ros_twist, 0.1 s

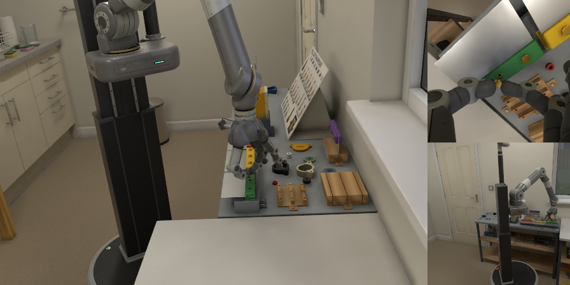R 566 187 853, 0 0 -100, -30 95 0, 6, tips 0 -16 158, 30 101 173, 0 13 160, -30 100 174. Base. Camera 1583 -362 1457, -84 37 -39, 44 89 -10

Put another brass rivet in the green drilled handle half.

twist: {linear: {x: -0.004, y: 0.006, z: -0.027}, angular: {x: 0.00, y: 0.00, z: 0.00}}
gripper: {position: 0.000}
thumb: {thumb_x: 0.000, thumb_y: 0.000, thumb_z: 0.000}
index: {index_x: 0.000, index_y: 0.000, index_z: 0.000}
middle: {middle_x: 0.000, middle_y: 0.000, middle_z: 0.000}
ring: {ring_x: 0.000, ring_y: 0.000, ring_z: 0.000}
cmd_vel: {linear: {x: 0.000, y: 0.000}, angular: {z: 0.00}}
